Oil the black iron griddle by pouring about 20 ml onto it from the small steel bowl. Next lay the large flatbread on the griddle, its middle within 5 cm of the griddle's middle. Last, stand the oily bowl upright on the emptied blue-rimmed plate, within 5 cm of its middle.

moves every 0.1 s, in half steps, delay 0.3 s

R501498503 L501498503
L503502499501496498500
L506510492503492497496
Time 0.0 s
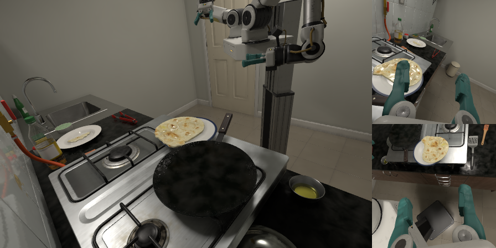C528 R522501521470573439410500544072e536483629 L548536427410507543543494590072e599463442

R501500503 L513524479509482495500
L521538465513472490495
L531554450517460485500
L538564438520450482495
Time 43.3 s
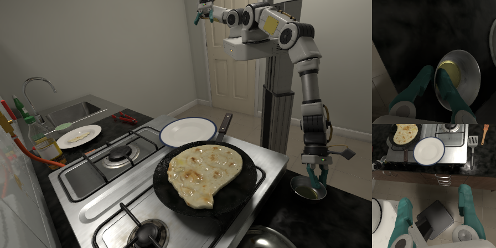C528 R523501522470573439410500544072e536483630 L585627352484577438406469486003e595523430

L497436503499502497500e498428484
L496410505e498402484
Re499500497 L493392506501504498500e496388490
L484380513500506500500e496380498
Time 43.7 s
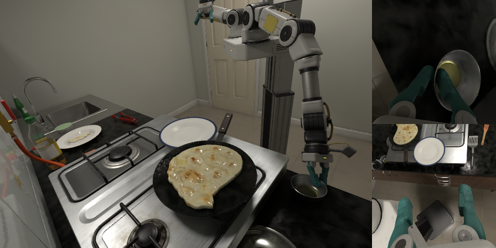C528 R523501521470573439410500544072e536483630 L585624352484577438406469486003e594519429

L470378520501510498500
L451386536500514500500
L435396547500520500500
L417410561500524500500
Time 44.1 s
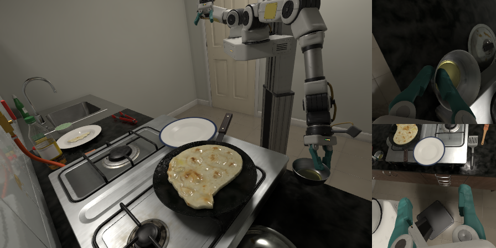C528 R522501521470573439410500544072e536483630 L584605353484577438405470488003e593499427

L407426568500526500500
L396440574502526501500e459430531
L389452580502528501500e459442531
L389464582502530501500
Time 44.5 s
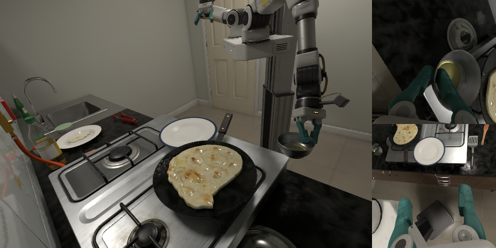C528 R523501521470573439410500544072e536483630 L574586360478577440404471499003e588478431

L387474585500530500500
L384484587499530502500
L383494586501530503500
L381498585502532501500e445492518
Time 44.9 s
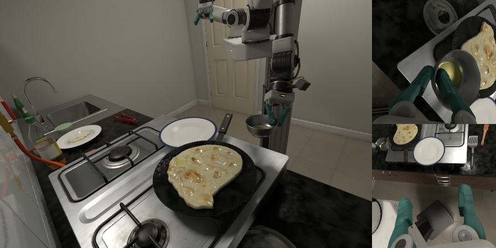C528 R522501522470573439410500544072e536483630 L554576374468577445405472515003e579466437

L384502587502530501500e445496518
L390506584500530500500e443502518
L392514583499528502500e439512516
L399526577500528500500e430522517
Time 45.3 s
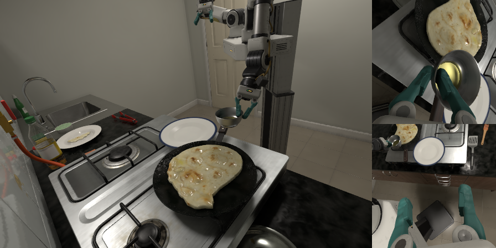C528 R522501522470573439410500544072e536482629 L532575390458577452410471533003e567462441

L406536572500524500500e423532518
L418544563500522500500e429542514
L427552557499518502500e432548513
L444552546499516502500e438550514
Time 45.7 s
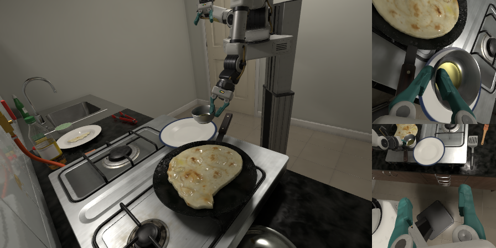C528 R522501522470573439410500544072e536483629 L511578405450577461418471549003e555464445

L460546535499512502500
L475534524500508500500
L485522515
L494510508
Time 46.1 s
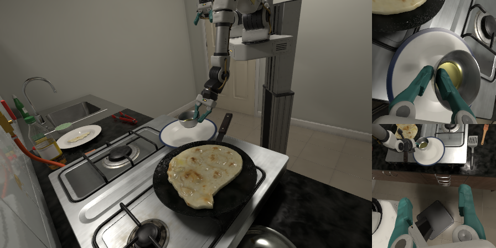C528 R522501522470573439410500544072e536482629 L496587415445577467425471559003e542472447

hold
hold
hold
hold
